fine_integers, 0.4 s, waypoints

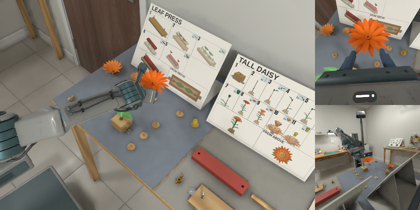R 612 -233 987, 61 37 -71, 52 -85 0, 63. Camera 174 -798 1793, 41 47 -78, 76 -65 0
61194,-23287,98698,-26233,-7378,-10907,6350

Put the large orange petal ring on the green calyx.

54144,-23794,105698,-27647,-4332,-11492,5562
